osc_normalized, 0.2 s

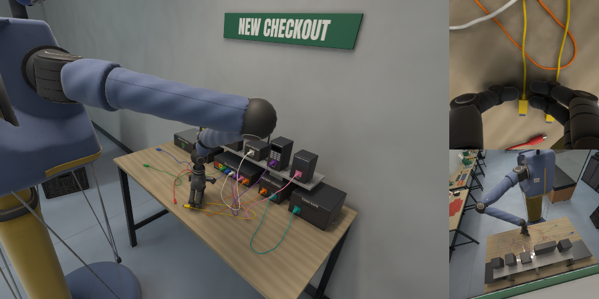R 508 -347 2, 0 0 -100, -87 -49 0, 18, tips 0 -21 158, 15 20 160, -15 20 160. Base. Camera -145 -1050 787, 68 58 -45, 67 -74 6

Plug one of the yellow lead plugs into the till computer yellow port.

[-0.002, 0.000, 0.001, 0.000, 0.000, 0.000, 0.79, 0.000, 0.022, 0.002, 0.000, -0.022, 0.005, 0.000, -0.023, 0.002, 0.000, 0.000, 0.000]
